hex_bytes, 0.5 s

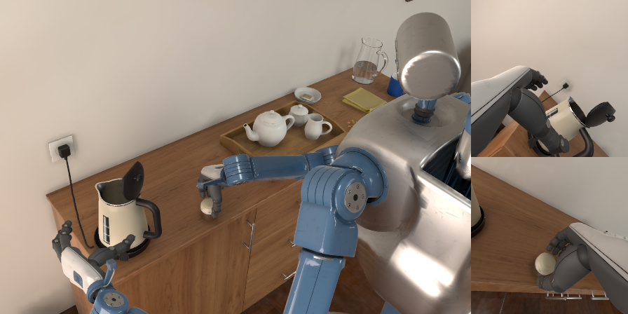R -5 1174 1171, -5 100 -2, -36 0 93, 76, tips 21 18 176, 30 115 178, 6 115 178, -18 115 173, -39 119 155. L -308 1039 898, 17 17 97, 99 1 -17, 136, tips 22 25 170, 29 -157 172, 5 -159 173, -18 -158 168, -40 -155 141. Camera 2039, 4 64 77, 100 -7 0

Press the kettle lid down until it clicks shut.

A5D6C53FE7198924C3AF18008E68037FE72480180071C7FA8007158017FF7108017FE7FC802800800800000800800800800800800800800800800800800800800800
